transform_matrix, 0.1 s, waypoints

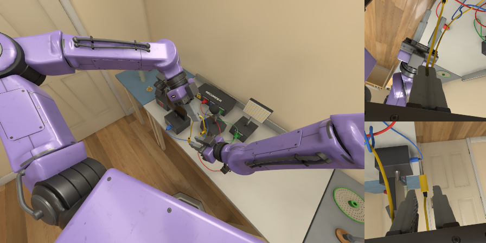R 365 70 214, 28 76 -59, -94 33 -2, 26. L 385 85 362, -23 -60 -76, 97 -17 -16, 3. Base. Camera 117 29 709, 54 22 -81, 38 -92 0
right matrix: -0.177 -0.943 0.283 0.365 -0.562 0.333 0.758 0.070 -0.808 -0.024 -0.588 0.214; gripper: 0.026
left matrix: 0.036 0.973 -0.228 0.385 0.778 -0.171 -0.604 0.085 -0.627 -0.156 -0.764 0.362; gripper: 0.003
base: 0.000 0.000 0.000

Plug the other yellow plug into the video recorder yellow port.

right matrix: -0.186 -0.942 0.280 0.376 -0.564 0.335 0.755 0.094 -0.805 -0.017 -0.593 0.195
left matrix: 0.036 0.973 -0.229 0.385 0.778 -0.171 -0.604 0.085 -0.627 -0.156 -0.763 0.362; gripper: 0.000
